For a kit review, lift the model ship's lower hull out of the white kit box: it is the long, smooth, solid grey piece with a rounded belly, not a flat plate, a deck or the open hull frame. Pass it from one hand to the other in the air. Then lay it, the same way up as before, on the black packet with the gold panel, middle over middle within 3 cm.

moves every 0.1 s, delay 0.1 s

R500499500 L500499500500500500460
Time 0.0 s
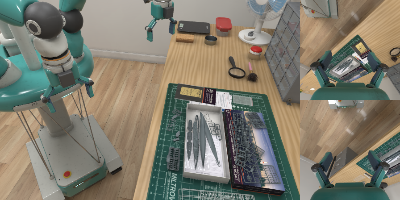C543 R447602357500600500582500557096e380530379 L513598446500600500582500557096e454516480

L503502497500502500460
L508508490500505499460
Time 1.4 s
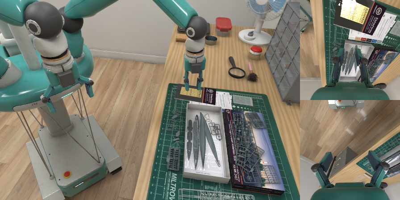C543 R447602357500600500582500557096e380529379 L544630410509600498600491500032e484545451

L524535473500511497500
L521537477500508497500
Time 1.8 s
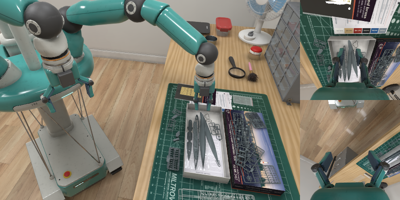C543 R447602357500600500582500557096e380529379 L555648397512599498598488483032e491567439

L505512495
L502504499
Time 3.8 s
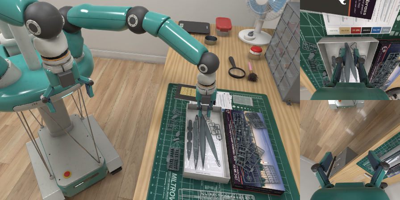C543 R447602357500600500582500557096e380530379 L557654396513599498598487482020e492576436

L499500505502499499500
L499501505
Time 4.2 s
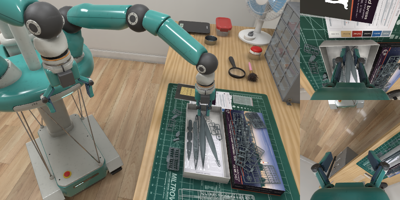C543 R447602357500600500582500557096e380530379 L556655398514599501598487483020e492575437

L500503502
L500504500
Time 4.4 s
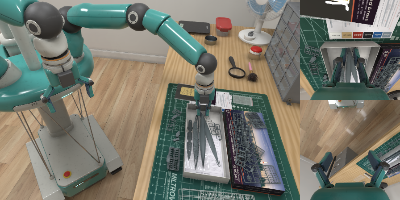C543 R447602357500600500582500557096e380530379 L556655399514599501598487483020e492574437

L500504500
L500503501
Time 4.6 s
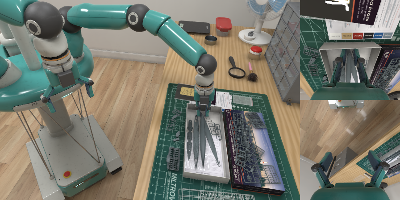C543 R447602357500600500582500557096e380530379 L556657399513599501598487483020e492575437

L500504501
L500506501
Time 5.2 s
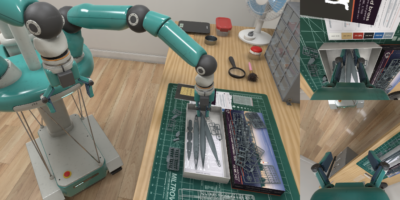C543 R447602357500600500582500557096e380530379 L556657399513599501598487483020e492575437

hold
hold
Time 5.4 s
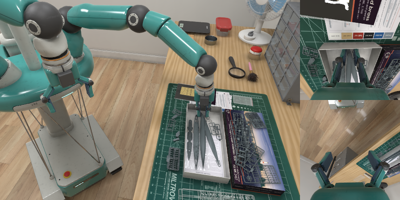C543 R447602357500600500582500557096e380530379 L556657399513599501598487483020e492576437

L500498498
L500496495
L501497491
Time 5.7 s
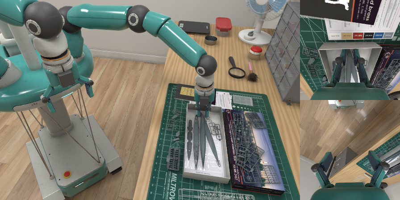C543 R447602357500600500582500557096e380530379 L556657399514599501598487483020e492576437

L501498490
L500498490
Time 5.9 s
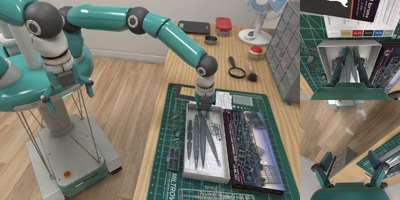C543 R447602357500600500582500557096e380530379 L556656397513599501598487483020e492577435

L499498491
L497499495
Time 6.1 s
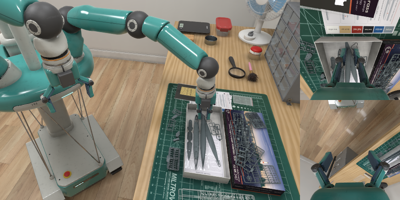C543 R447602357500600500582500557096e380530379 L556656394513599501598487483020e491580433

L496501499500500500497
L497500501
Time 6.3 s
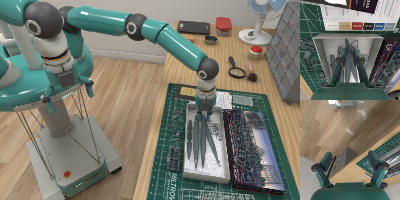C543 R447602357500600500582500557096e380530379 L556656393513599501598487483020e491581432

L498499501500500500480
hold
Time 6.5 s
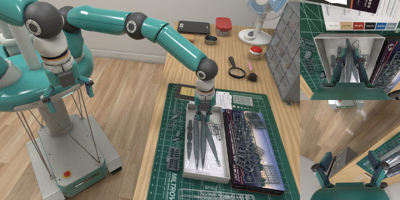C543 R447602357500600500582500557096e380530379 L556657393514599501598487483020e491580433

hold
hold
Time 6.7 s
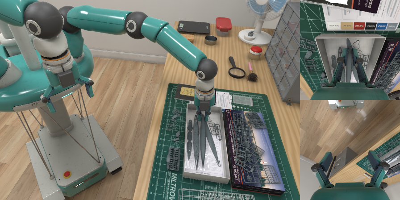C543 R447602357500600500582500557096e380530379 L555657393513599501598487483013e491580433

L500497500
L499487500
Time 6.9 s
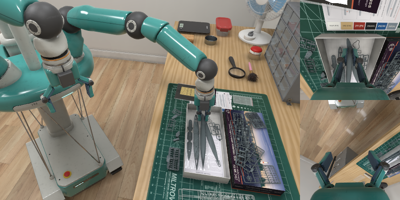C543 R447602357500600500582500557096e380530379 L555657393513599501598487483013e491580433

L497475501
L495460502
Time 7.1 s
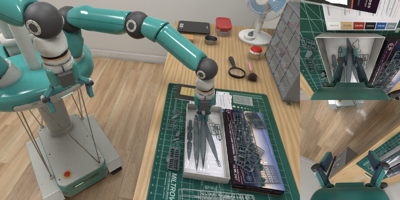C543 R447602357500600500582500557096e380530379 L555655393513599501598487483013e491578433

L493455502
L495469501
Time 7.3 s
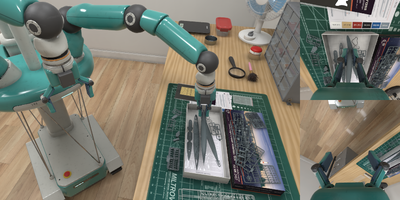C543 R447602357500600500582500557096e380530379 L554647393514599501598487483013e490572434

hold
hold
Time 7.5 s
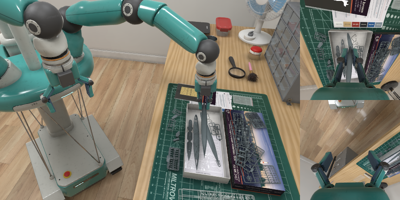C543 R447602357500600500582500557096e380530379 L553639393514599501598486483013e489567435

hold
R500505494498498499460 L491498493500496501500
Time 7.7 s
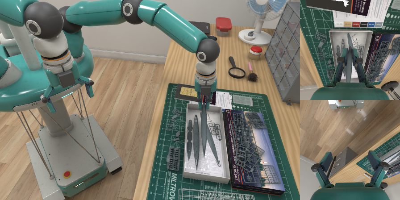C543 R447602357500600500582500557096e380530379 L553640393513599501598487483013e489567435

R500513487496497497460 L480498484500491502500
R501523478493495495460 L467499472501485503500
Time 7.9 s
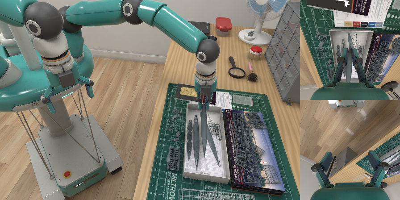C543 R447603356500600499582500558096e380530378 L552640392513599501598488486013e488567434

R502529471491493493460 L457499463501481504500
R502533468491492492460 L452499459500479504500
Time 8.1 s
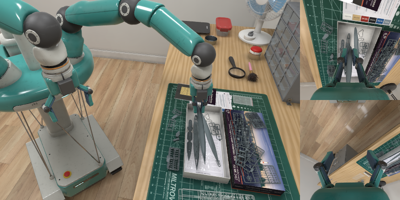C543 R448608352504600494580500560085e379530377 L545640386510599503599490496013e486566431

R502534466490492491467 L450498458499478504500
R503535466490491491500 L450498458498477505500
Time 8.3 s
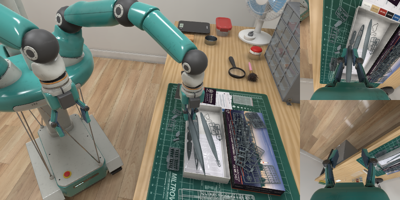C543 R448616345510599488576500565058e379532373 L535640377507600505599492512013e482565425

R503534466490491491500 L450499458498477505500
R503533467491492490500 L451499458498477504500
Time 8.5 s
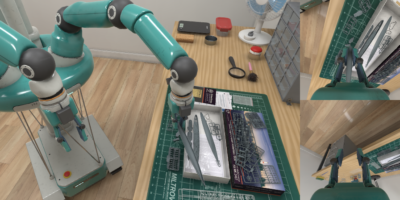C543 R449624337517597482572500570040e378535370 L524640368503600505596496528013e478565420

R503530470492493491500 L451499458498478504500
R502523478493494493500 L451498457497478504500
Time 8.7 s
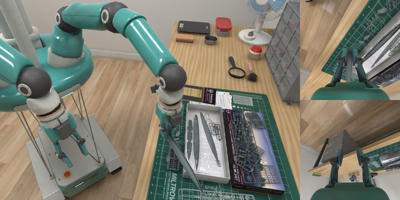C543 R450631330525594477567500574040e378538365 L513640359499600504590499545013e474566415

R501515485495496495500 L451500458497478504500
R500506493498498497500 L454509461497479504500
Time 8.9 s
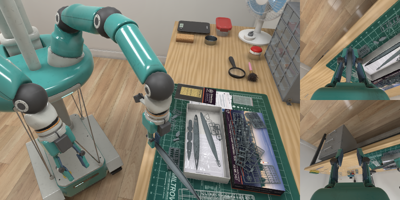C543 R450637324531591474564500577040e378542362 L503640349496600502581502559013e469568409

L460520465497481503500
R500498500 L474531477498487502500
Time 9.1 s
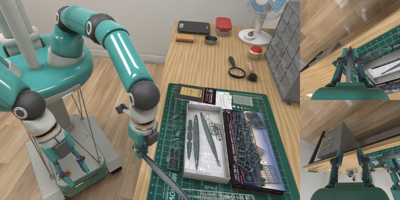C543 R450639322534590473562500578040e378543361 L493642340493600499571505571013e464572404

L489535490
L498528498499498500500
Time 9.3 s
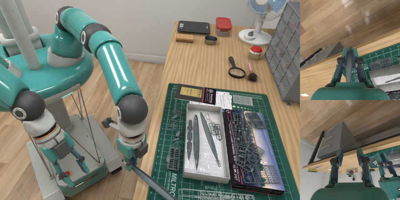C543 R450639322534590473562500578040e378543361 L486648335492600497563507578013e461578400

L500516500
L500506501
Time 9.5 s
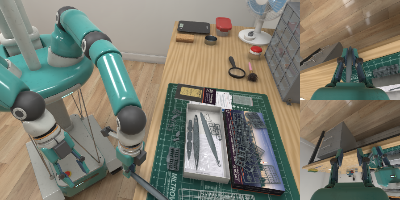C543 R450639322534590473562500578040e378543361 L486654334492600497562507578013e460583400

hold
hold
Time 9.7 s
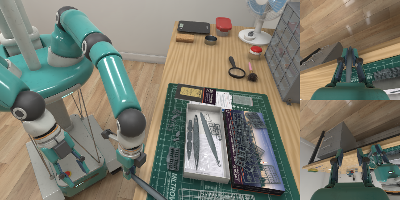C543 R450639322534590473562500578040e378543361 L486657334492600496561508579013e460583400

hold
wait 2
R500497501
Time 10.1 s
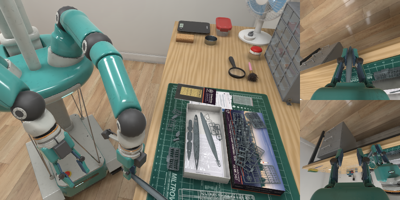C543 R450639322534590473562500578040e378543361 L486657334492600496561508579013e461583400

hold
hold
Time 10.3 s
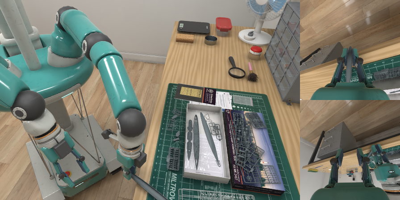C543 R450639322534590473562500578040e378543361 L486657334492600496561508579013e461583400

hold
L499498500499500500517
hold
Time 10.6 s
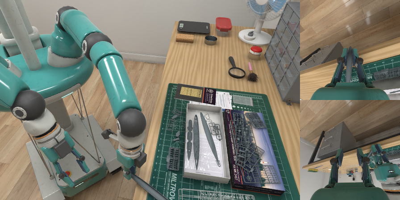C543 R450639322534590473562500578040e378543361 L486657334492600497561507579013e461583400

hold
hold
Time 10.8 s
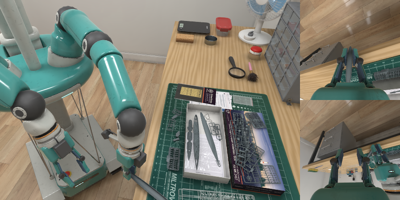C543 R450639322534590473562500578040e378543361 L486657334492600496561508579017e461582400

hold
hold
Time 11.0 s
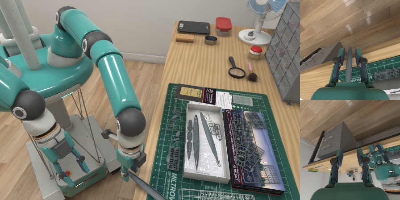C543 R450639322534590473562500578040e378543361 L486657334492600496561508579030e461582400

L500493501
L500482501
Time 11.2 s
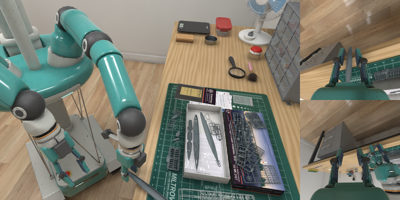C543 R450639322534590473562500578040e378543361 L486657334492600496561508579030e461582400

L501469502500505500500
L504460505500514499500
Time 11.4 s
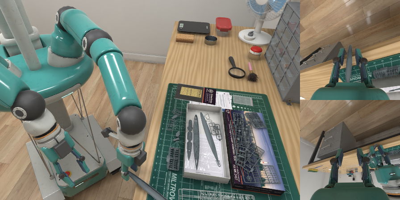C543 R450639322534590473562500578040e378543361 L486654334492600496561508579030e461580400

L508463507499523498520
L510477509498529498500
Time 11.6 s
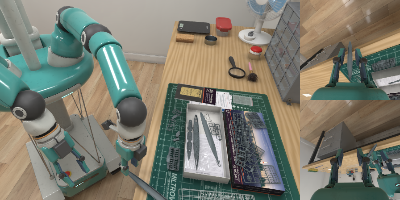C543 R450639322534590473562500578040e378543361 L487646335493600496568508573030e461575401

L511489511499533498500
L512492511499534498500
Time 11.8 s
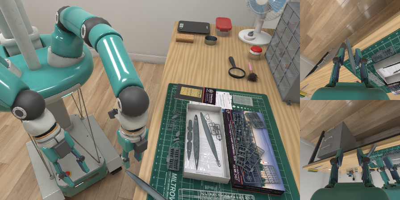C543 R450639322534590473562500578040e378543361 L489641336493600496582508556033e462572403

R504499502 L511492510499534498500
R514500504 L512492510498534498500
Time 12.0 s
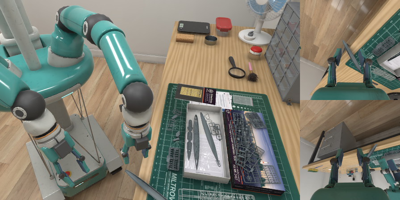C543 R450639322534590473562500578040e378543361 L491639339494600497594507533050e463570404

R527503508 L512493511498534498500
R539505511 L512493511499534498500
